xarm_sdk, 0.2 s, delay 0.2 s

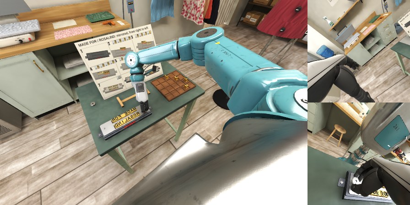R 426 -223 41, 0 0 -100, -88 48 0, 18, tips 15 30 124, 24 63 125, 6 62 125. L 504 352 420, 0 0 -100, -100 0 0, 96, tips 15 12 123, 21 -106 124, 4 -106 125. Base. Head -38 52. Camera 120 -46 519, 49 -38 -79, -61 -79 0
right.set_servo_cartesian([426.1, -222.9, 41.0, -179.9, 0.0, -118.8])
right.set_gripper_position(158)
right.move_thumb(14.8, 29.5, 124.2)
right.move_index(24.0, 62.8, 125.2)
right.move_middle(6.2, 62.0, 125.0)
left.set_servo_cartesian([503.8, 352.5, 419.6, 180.0, -0.1, -90.0])
left.set_gripper_position(850)
left.move_thumb(15.2, 12.0, 123.1)
left.move_index(21.2, -105.7, 124.2)
left.move_middle(4.1, -106.2, 125.3)
base.move(0.0, 0.0, 0.0)
head.move(-37.8, 51.9)

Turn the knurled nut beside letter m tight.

right.set_servo_cartesian([425.2, -222.5, 41.0, -179.8, 0.1, -160.0])
right.set_gripper_position(23)
right.move_thumb(15.8, 38.9, 121.7)
right.move_index(23.1, 58.7, 124.1)
right.move_middle(6.5, 57.2, 123.1)
left.set_servo_cartesian([503.5, 352.7, 419.8, 180.0, 0.0, -90.0])
base.move(0.1, -0.1, 0.0)
head.move(-37.7, 51.9)
